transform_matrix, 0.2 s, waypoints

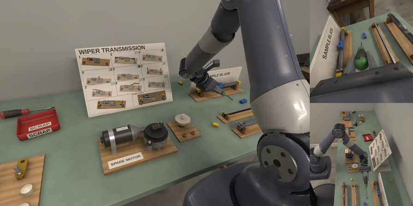R 514 -222 966, 0 -82 -58, -100 -1 1, 32. Base. Camera -22 348 1359, 75 -35 -56, -40 -92 4
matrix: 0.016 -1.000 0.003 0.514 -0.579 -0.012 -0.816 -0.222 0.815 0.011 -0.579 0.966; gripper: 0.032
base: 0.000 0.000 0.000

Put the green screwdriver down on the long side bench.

matrix: 0.017 -1.000 0.003 0.514 -0.577 -0.012 -0.816 -0.221 0.816 0.012 -0.578 0.958; gripper: 0.030
